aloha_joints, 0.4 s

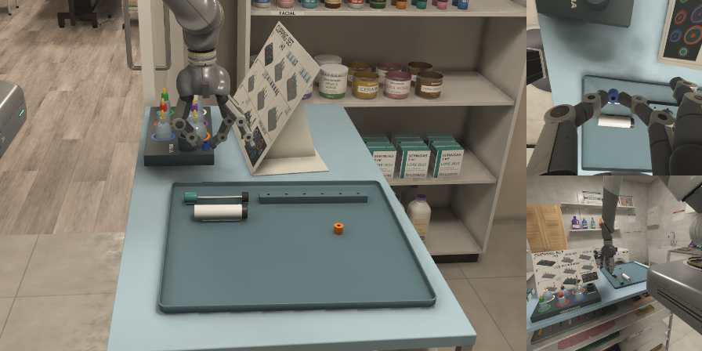R joints -50 33 -36 114 17 47 -22, 533 166 122, 4 0 -100, 100 9 4, 12, tips 0 -20 175, 30 95 177, 0 15 177, -30 95 176. Torso joints 834. Base. Camera 546 -1117 703, 8 88 -46, 100 -7 3
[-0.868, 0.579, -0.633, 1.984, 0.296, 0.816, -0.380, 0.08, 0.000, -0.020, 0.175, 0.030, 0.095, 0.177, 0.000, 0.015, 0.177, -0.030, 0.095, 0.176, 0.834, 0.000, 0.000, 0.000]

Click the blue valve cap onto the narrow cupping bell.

[-1.075, 0.556, -0.647, 1.978, 0.256, 0.856, -0.164, 0.00, 0.000, -0.005, 0.170, 0.030, 0.095, 0.176, 0.000, -0.008, 0.167, -0.030, 0.095, 0.176, 0.834, 0.000, 0.000, 0.000]
